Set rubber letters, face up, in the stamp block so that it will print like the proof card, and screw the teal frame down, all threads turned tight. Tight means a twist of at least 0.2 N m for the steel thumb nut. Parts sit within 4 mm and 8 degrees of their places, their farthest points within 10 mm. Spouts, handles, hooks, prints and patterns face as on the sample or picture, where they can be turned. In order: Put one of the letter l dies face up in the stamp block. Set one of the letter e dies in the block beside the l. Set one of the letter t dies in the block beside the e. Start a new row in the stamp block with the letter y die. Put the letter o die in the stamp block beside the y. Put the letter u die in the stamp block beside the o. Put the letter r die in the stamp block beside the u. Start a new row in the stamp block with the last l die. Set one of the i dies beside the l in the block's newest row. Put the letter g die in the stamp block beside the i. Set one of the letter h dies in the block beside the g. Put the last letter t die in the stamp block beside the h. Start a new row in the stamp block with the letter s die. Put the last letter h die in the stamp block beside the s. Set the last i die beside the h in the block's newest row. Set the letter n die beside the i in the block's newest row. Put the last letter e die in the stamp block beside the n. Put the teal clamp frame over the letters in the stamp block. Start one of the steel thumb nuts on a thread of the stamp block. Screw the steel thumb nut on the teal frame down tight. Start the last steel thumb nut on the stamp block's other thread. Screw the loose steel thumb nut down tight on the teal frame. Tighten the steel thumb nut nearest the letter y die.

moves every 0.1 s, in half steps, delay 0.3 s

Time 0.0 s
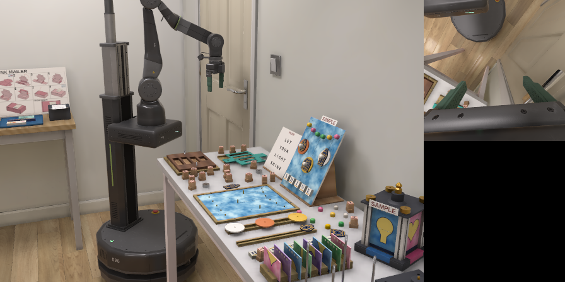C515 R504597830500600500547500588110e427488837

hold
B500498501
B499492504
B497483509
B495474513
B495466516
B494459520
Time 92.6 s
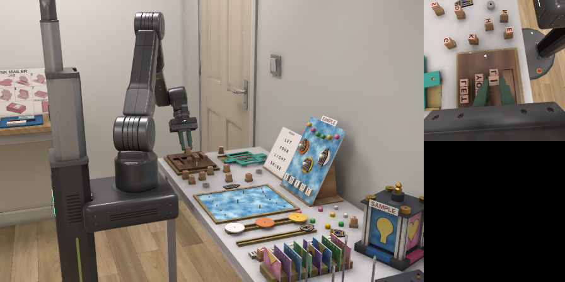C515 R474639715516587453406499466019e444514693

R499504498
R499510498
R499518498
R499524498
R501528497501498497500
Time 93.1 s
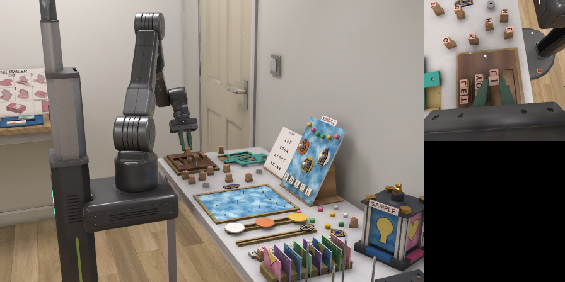C515 R474640715516587453406499466019e444514693

R501526497
R501520497500500500500
R500514496
R500510496
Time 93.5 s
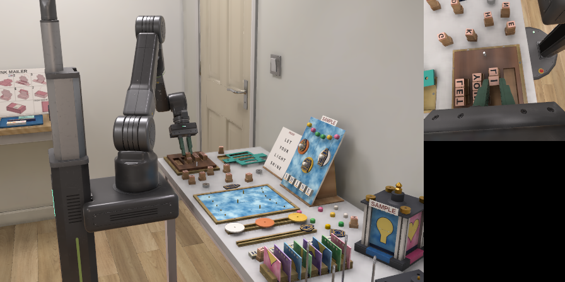C515 R474647715518587453406500466019e444518697

R502508495
R503506496
hold
R500502496
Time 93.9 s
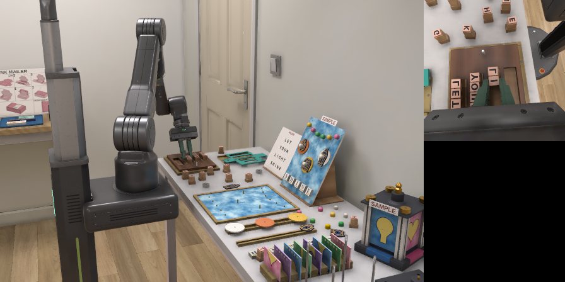C515 R474649714517587453406500466019e444519699

hold
hold
R500502496500500500510
R500502496500500500505
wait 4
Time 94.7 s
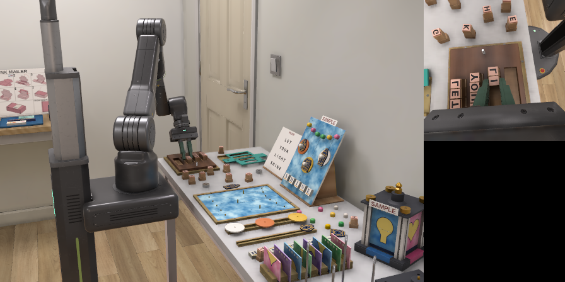C515 R474649714517587453406500466019e444519699

R500496500
R500490500
R499482498
R501472497
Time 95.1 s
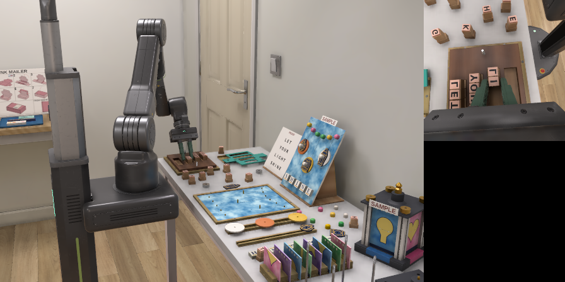C515 R474649714517587453406500466024e444519699

R506466494503498501506
R518464491508496502500
R541472478514492506500
R567484469524486510500
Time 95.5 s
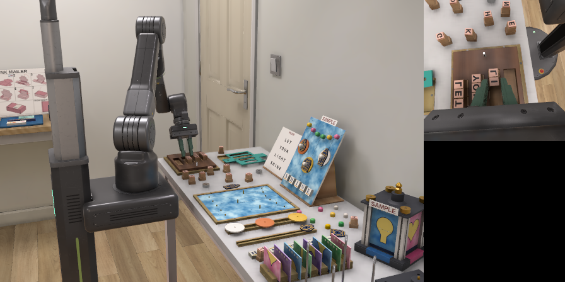C515 R475644714517587454406500465024e444516695

R589494459530482513500
R600498453534480516500
R602502452535480518500
R597504452533480519500
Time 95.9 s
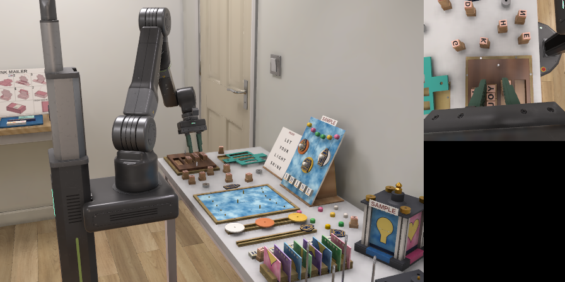C515 R488640708514594470410500456030e453508683

R581510461526482515500
R557516471519486510500
R532520483512492505500
R512518493505496502500
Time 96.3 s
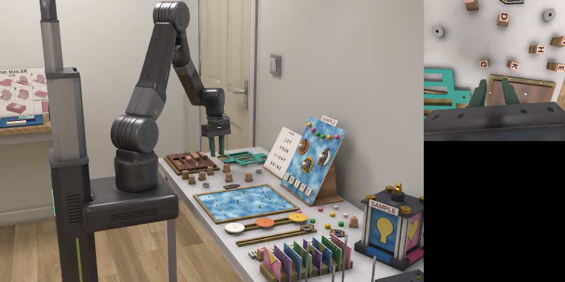C515 R511642698502600497418500443030e468505672

R501512497
hold
hold
hold
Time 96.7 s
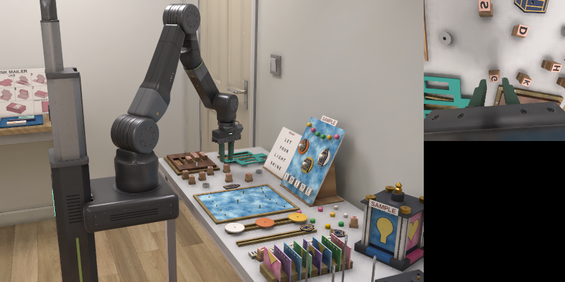C515 R514646696500600500420500441030e474507671

R499498498
hold
R499502498
R499506498
R499514498
R499518498500498500500
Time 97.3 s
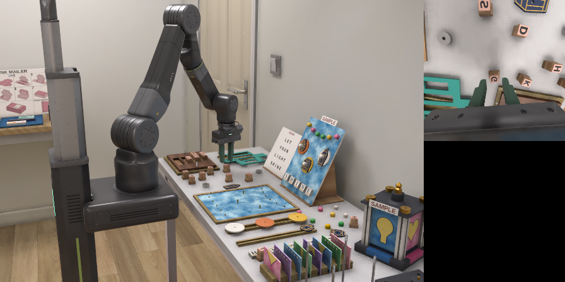C515 R514646696500600500420500441030e474507672

R499522498
R499520498
R499514498
R499508498
